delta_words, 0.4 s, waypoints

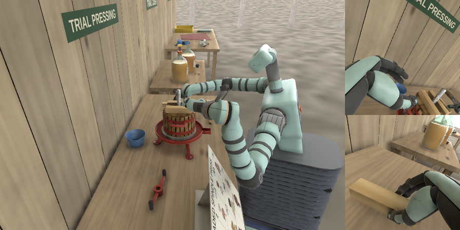R 0 746 1531, -50 87 2, 5 0 100, 25, tips 12 16 104, 21 53 106, 6 54 105. L 77 385 801, 6 31 95, 100 0 -7, 34, tips 13 -15 105, 20 -62 105, 6 -63 105. Base. Camera 816, -1 48 87, 100 2 0

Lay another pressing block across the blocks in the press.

R right 35 up 95 near 100 ccw 23 close 15t503521495i498490497m499490496 L right 0t500500500i500500500m500500500 B500500500
